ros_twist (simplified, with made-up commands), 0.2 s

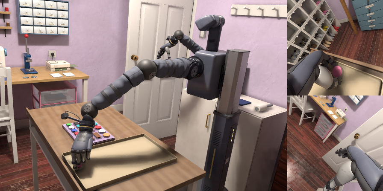R 540 -184 313, 0 0 -100, 100 0 0, 96, tips 15 -12 123, 21 106 124, 4 106 125, -13 107 122, -28 104 102. L 107 889 22, 0 -1 -100, 62 -78 1, 20, tips 15 -22 124, 15 -70 125, 6 -44 71, -10 -40 64, -21 -39 57. Camera -648 1389 616, 63 -72 -30, -74 -67 8

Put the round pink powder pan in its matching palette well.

right_twist: {linear: {x: 0.000, y: 0.000, z: 0.000}, angular: {x: 0.00, y: 0.00, z: 0.00}}
right_gripper: {position: 0.096}
right_thumb: {thumb_x: 0.000, thumb_y: 0.000, thumb_z: 0.000}
right_index: {index_x: 0.000, index_y: 0.000, index_z: 0.000}
right_middle: {middle_x: 0.000, middle_y: 0.000, middle_z: 0.000}
right_ring: {ring_x: 0.000, ring_y: 0.000, ring_z: 0.000}
right_little: {little_x: 0.000, little_y: 0.000, little_z: 0.000}
left_twist: {linear: {x: 0.011, y: -0.011, z: 0.069}, angular: {x: 0.02, y: 0.02, z: -0.07}}
left_gripper: {position: 0.005}
left_thumb: {thumb_x: 0.001, thumb_y: -0.006, thumb_z: 0.001}
left_index: {index_x: -0.002, index_y: 0.009, index_z: 0.003}
left_middle: {middle_x: 0.000, middle_y: 0.000, middle_z: -0.013}
left_ring: {ring_x: 0.000, ring_y: 0.001, ring_z: -0.013}
left_little: {little_x: 0.001, little_y: -0.005, little_z: -0.007}
